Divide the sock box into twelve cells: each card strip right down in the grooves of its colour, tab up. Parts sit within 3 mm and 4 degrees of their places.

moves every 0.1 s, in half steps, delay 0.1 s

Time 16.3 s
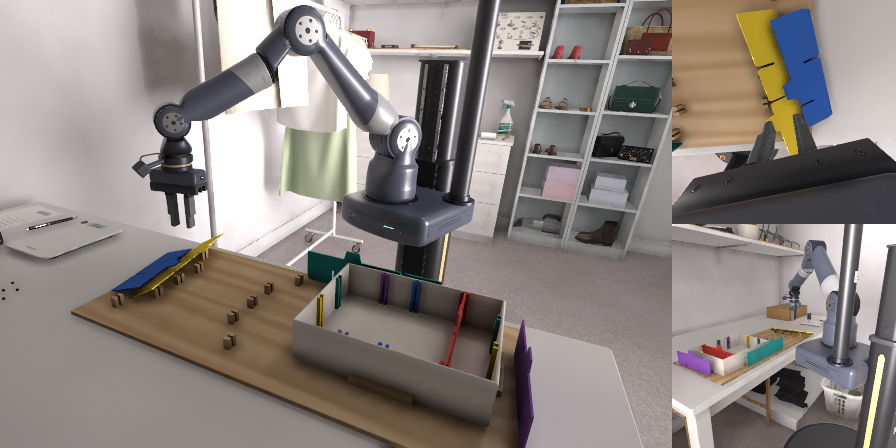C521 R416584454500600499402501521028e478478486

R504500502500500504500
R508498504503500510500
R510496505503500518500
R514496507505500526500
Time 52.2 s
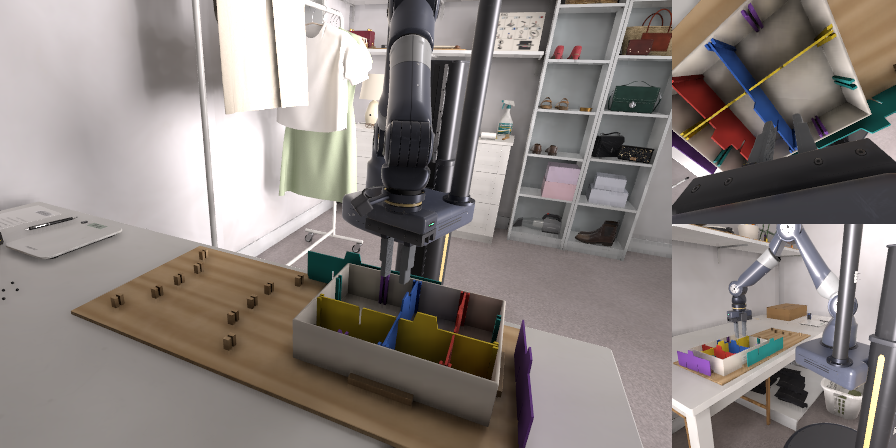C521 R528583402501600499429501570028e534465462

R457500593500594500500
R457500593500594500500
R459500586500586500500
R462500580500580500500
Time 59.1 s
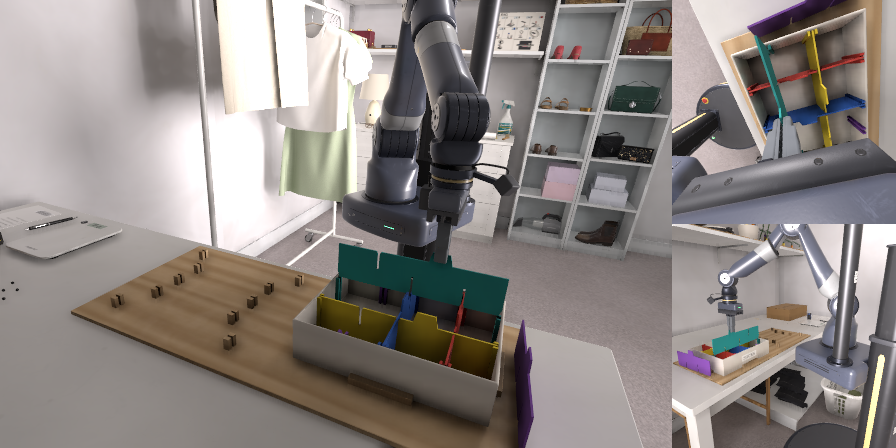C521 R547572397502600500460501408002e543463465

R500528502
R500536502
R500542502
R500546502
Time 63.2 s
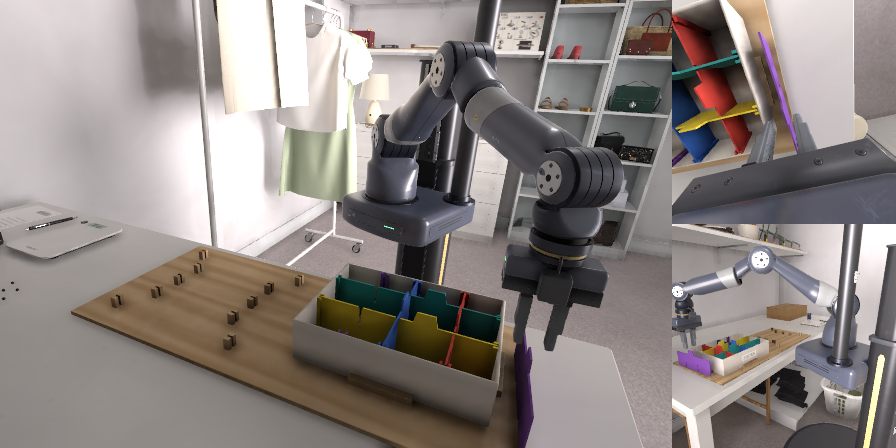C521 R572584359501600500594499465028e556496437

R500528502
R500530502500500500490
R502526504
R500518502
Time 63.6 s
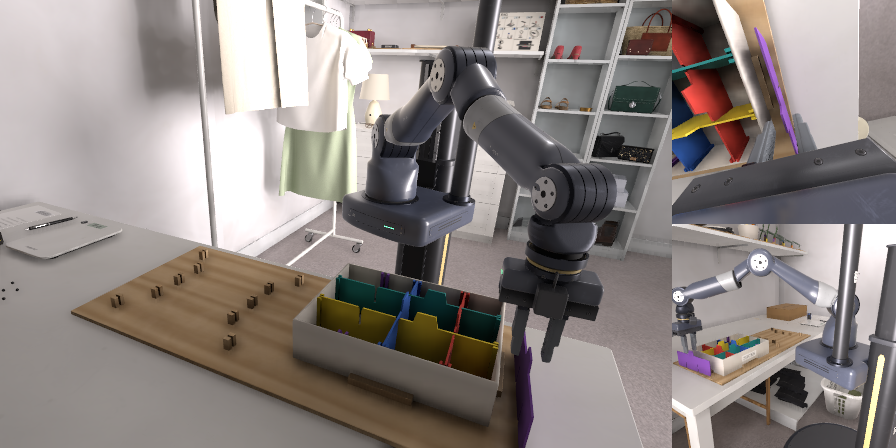C521 R572590359501600501593499464026e556499436

R500508502
hold
hold
R498498502500500500482
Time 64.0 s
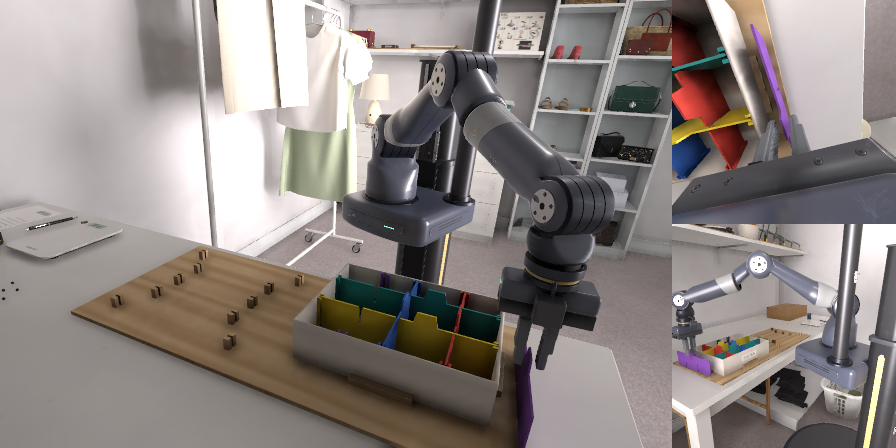C521 R572593359501600501593499465018e556500435

hold
hold
hold
hold
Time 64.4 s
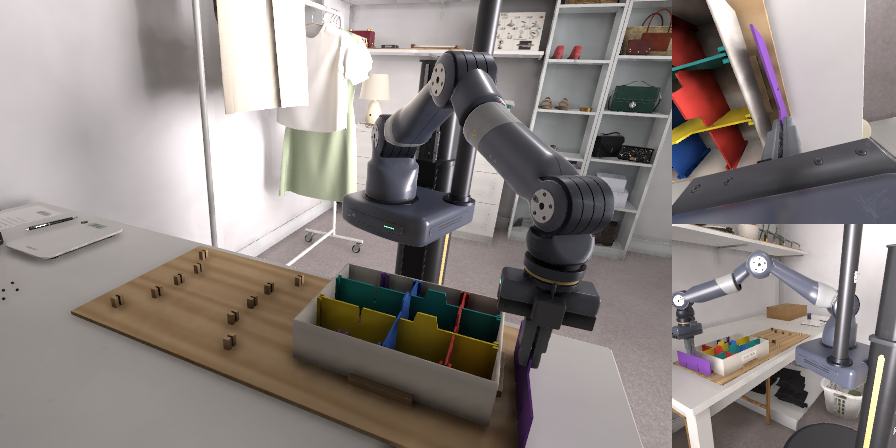C521 R572593359501600501593499465003e556500435

hold
R500488502
R500474502
R500446502
R498420504500502500500
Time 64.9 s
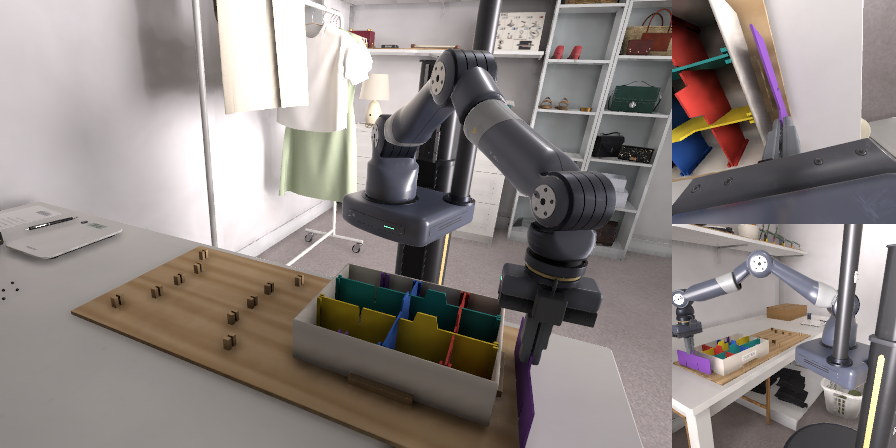C521 R572590359501600501593499465002e556499436

R492402508500512500500
R485400513500526500500
R473412522500546500500
R460430532500566500500
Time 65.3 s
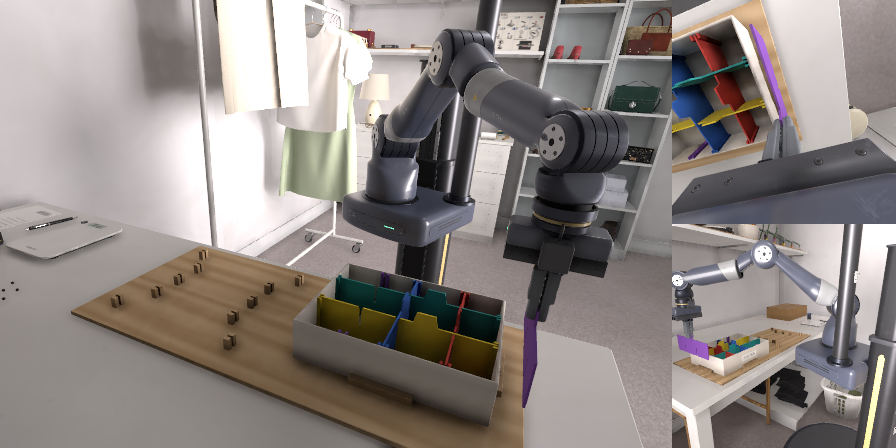C521 R570572360501600500590499456002e554490440

R450460541502582500500
R446484543502592500500
R444496543500598500500
R442498543500598500500
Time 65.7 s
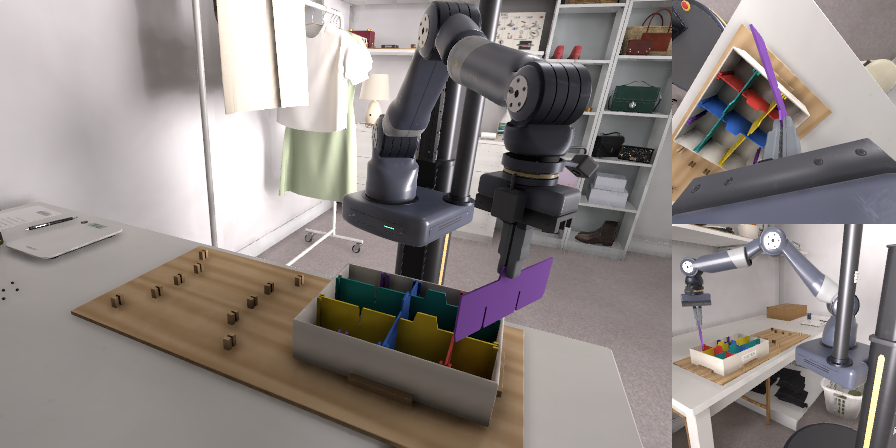C521 R560562368502600500550500413002e549478448

R442498545500600500500
R442498545502598502500
R442498545502598502500
R442498545500600500500
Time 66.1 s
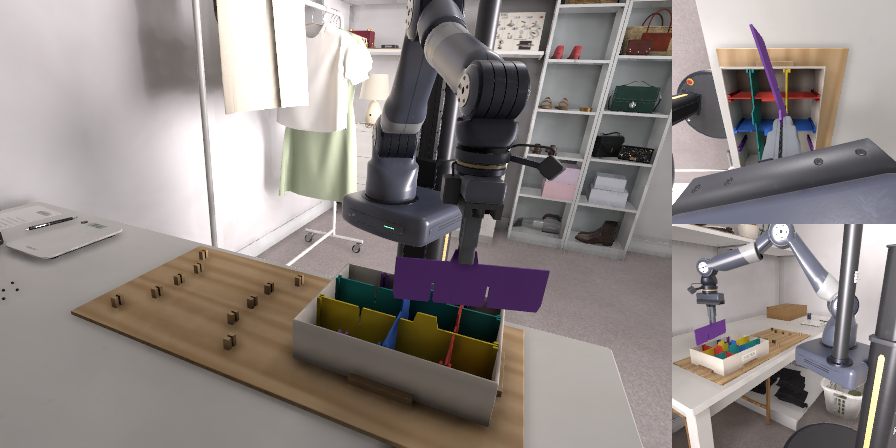C521 R548562377501600500479500402002e543470455

R442498545500600500500
R442498545500598500500
R442500545500600500500
R444500545500598500500
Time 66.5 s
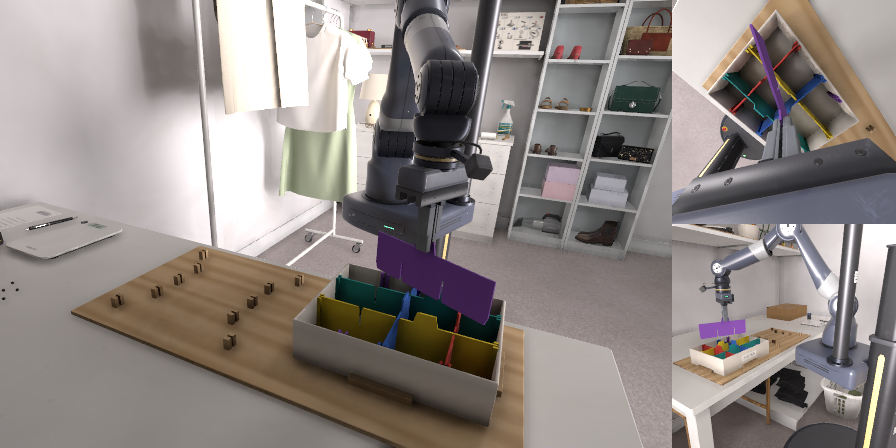C521 R535562386501600500418501443002e538465462

R444508543500596500500
R446518541500592500500
R456530535500576500500
R467538526500558500500
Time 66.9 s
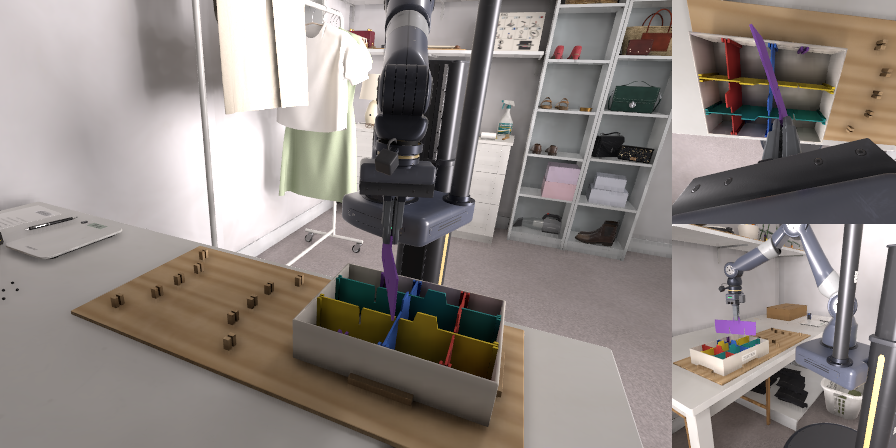C521 R523564395501600499401501511002e533461467

R479532517500536500500
R491520511500518500500
R496508504
hold
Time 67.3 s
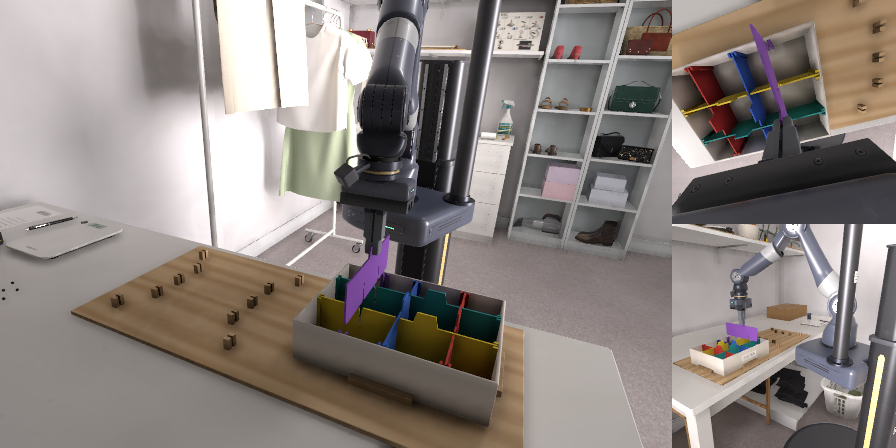C521 R518571399501600499409501540002e530462466

R500498502500500500500
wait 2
R500500502
R500504502
R500506504
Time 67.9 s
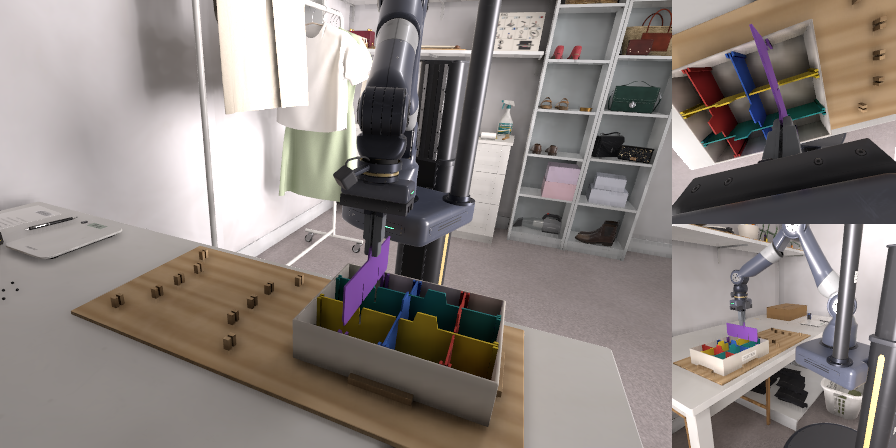C521 R518571399501600500409501541002e530462466

R500508504
R500512502
R500514502
R500520502
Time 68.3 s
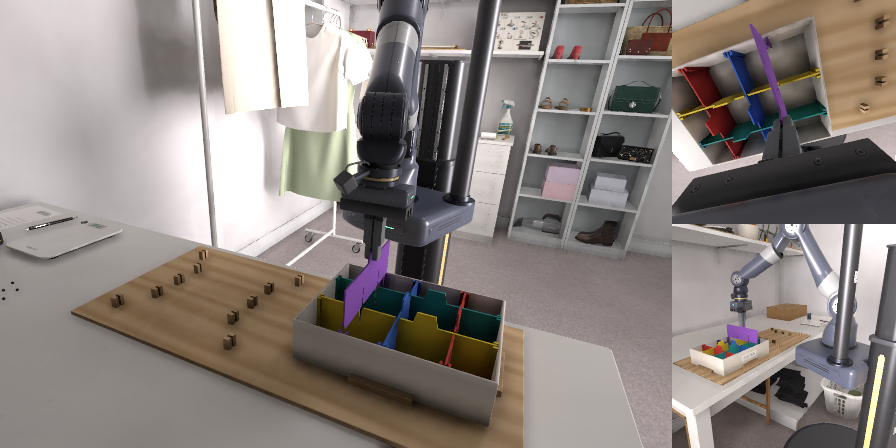C521 R519574399501600500409501541002e530463465

R498526502
R500536502
R500542502
R500546502
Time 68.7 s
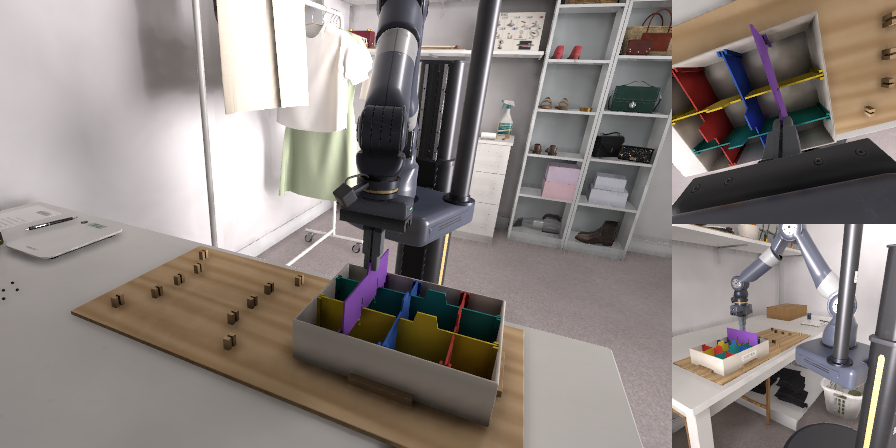C521 R518579399500600499409501541002e530465462

R500546502
R500542502
R500534502
R500528502
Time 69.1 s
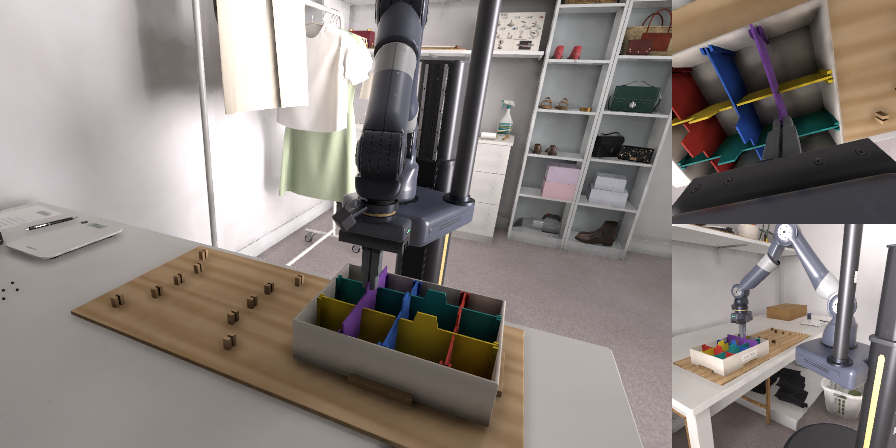C521 R518588399500600500409501541002e529469457

R500520502
R500512502
hold
hold
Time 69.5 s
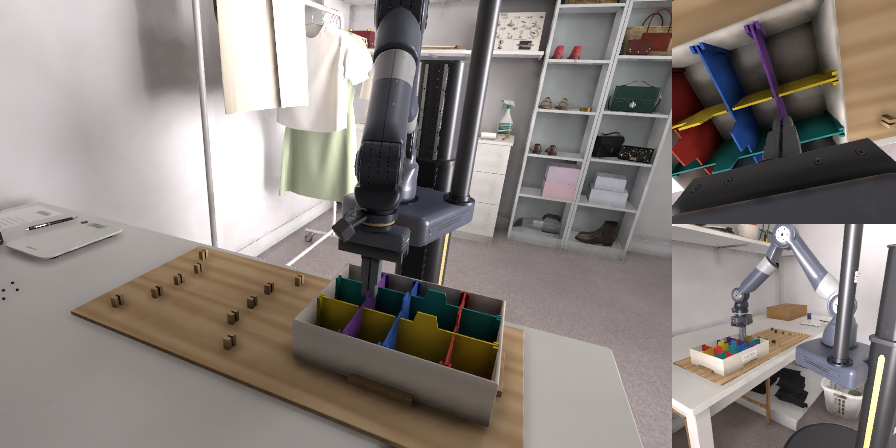C521 R518591399500600500409500541002e529471456

R500506502500500500526
R500504502
hold
R500498502
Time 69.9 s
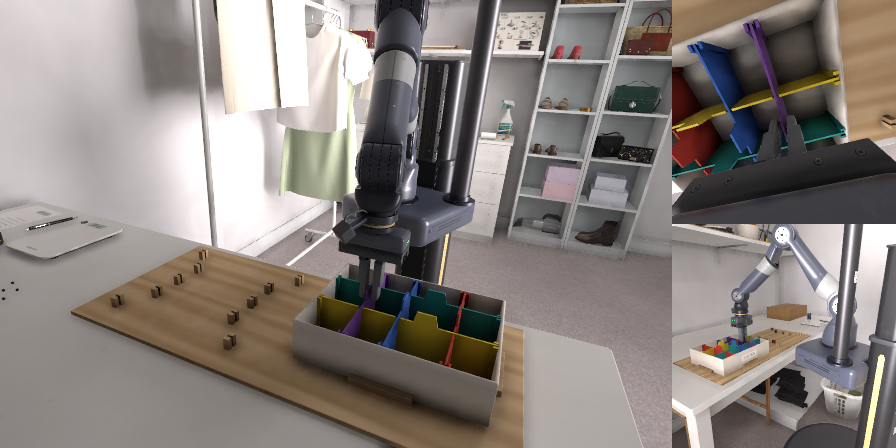C521 R519592399500600500409500541016e529471455

hold
R500496502
hold
hold
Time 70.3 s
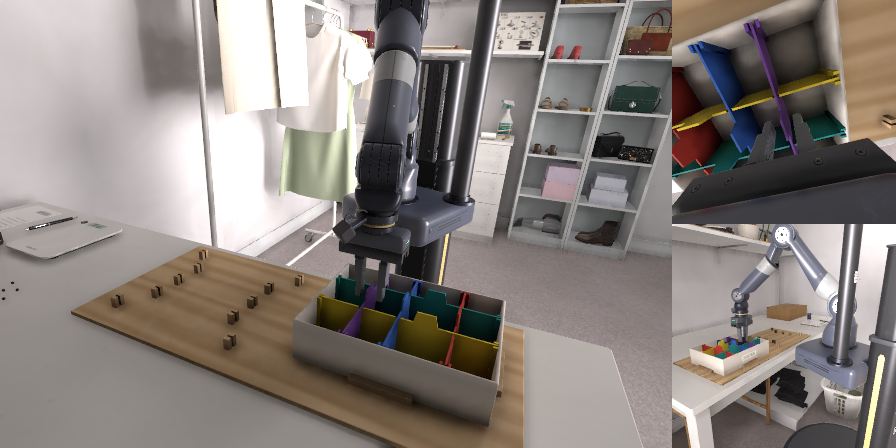C521 R519592399500600500409500541028e529471455

R498488502
R498476502
R500454502
R500434504500500500540
R501420514500500500540
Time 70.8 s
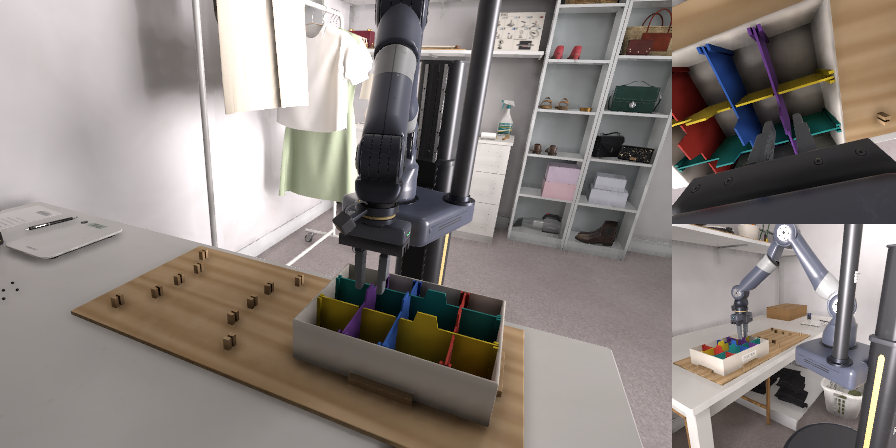C521 R519587399500600500409500541028e529468458

R501414524500500500537
R506418538
R509428546
R509444550
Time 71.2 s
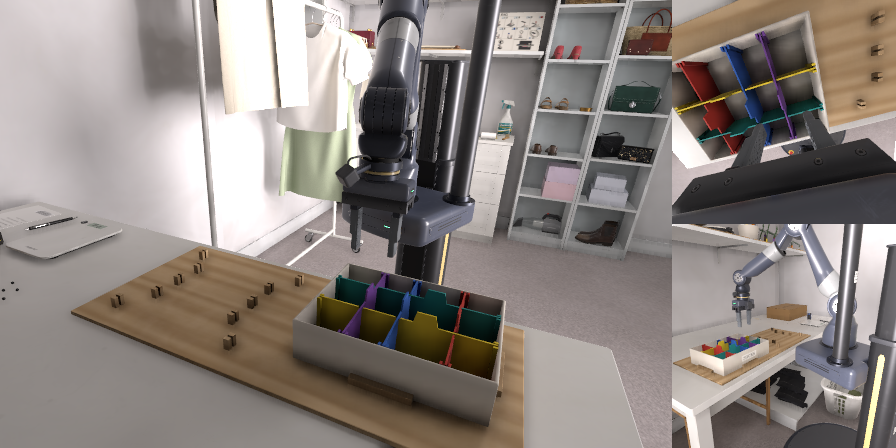C521 R519569403500600499409500541060e531460470

R507458548
R506474536
R503486524
hold
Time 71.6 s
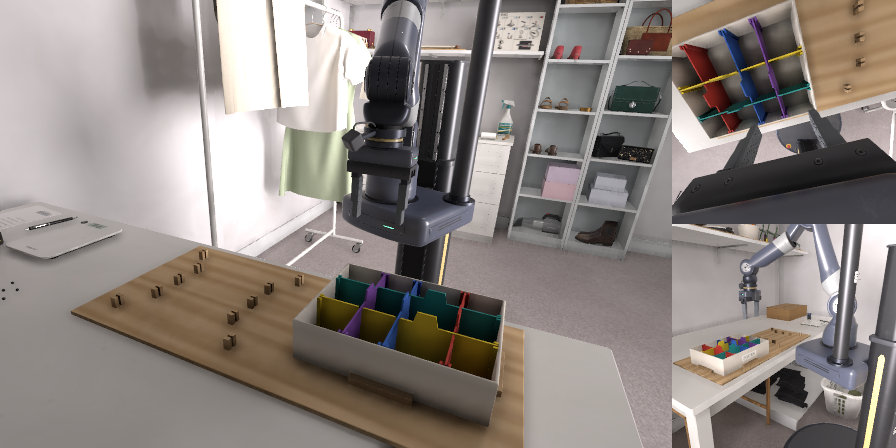C521 R521560412500600499409501541070e534454481

R500498506
hold
hold
hold
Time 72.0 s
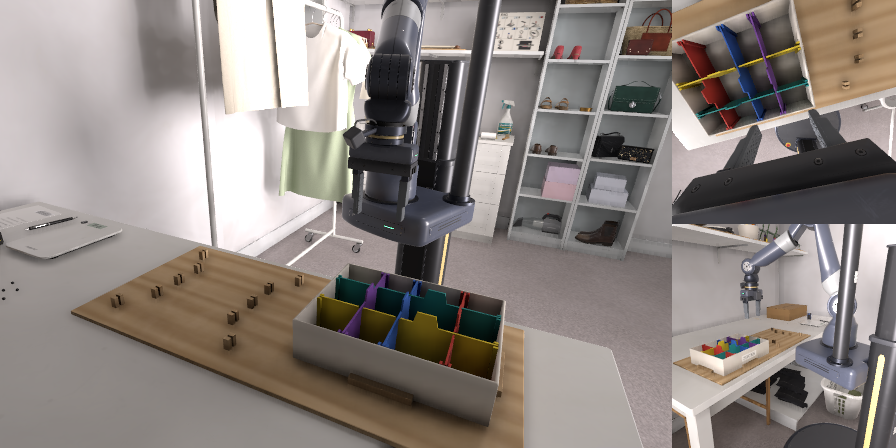C521 R521559414500600500409500541070e534453483

hold
hold
hold
hold
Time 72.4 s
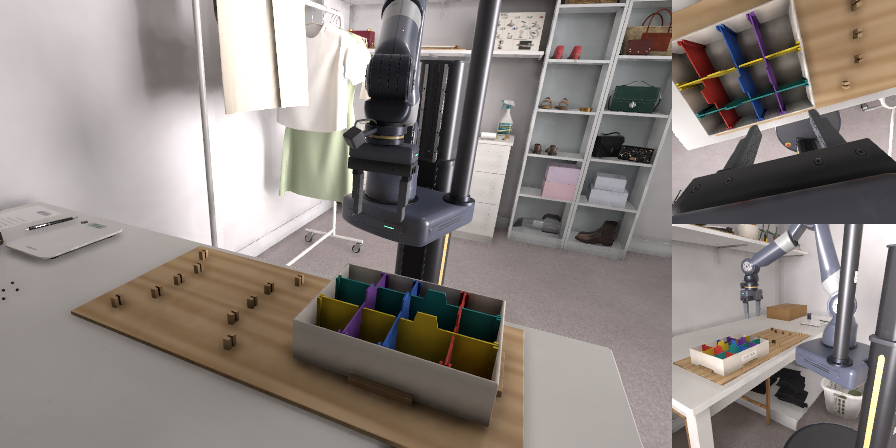C521 R521559414500600500409500541070e534453483

hold
hold
hold
hold
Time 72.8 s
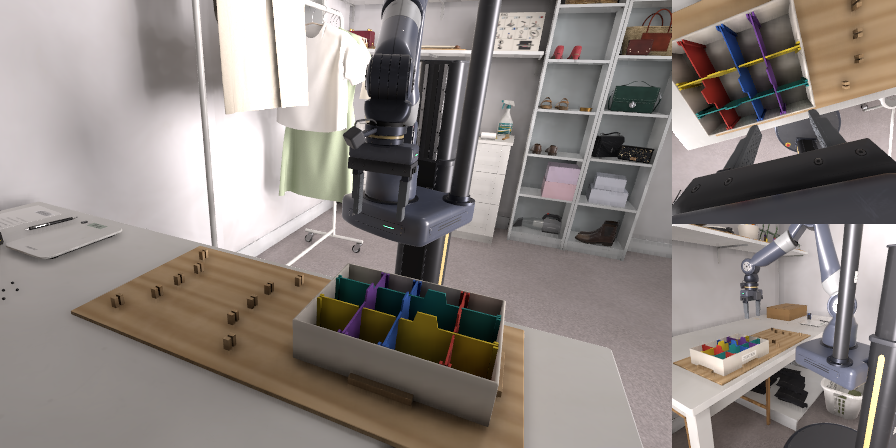C521 R521559414500600500409500541070e534453483

done
